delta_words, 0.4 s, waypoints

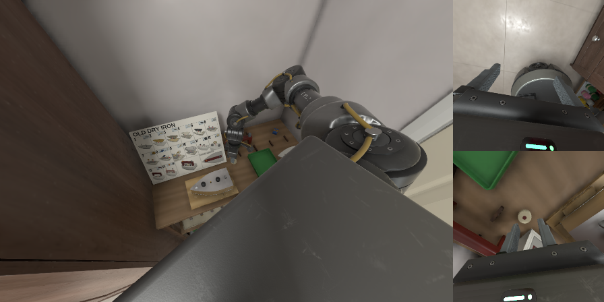R 38 747 480, -1 100 0, -22 0 -98, 38. L -277 1039 -445, 0 100 0, -32 0 95, 110. Base. Head -40 55. Camera 1609, 0 82 57, 100 0 0

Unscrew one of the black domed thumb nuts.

R left 44 up 74 near 75 cw 20 L right 0 tipaway 0 B500500500
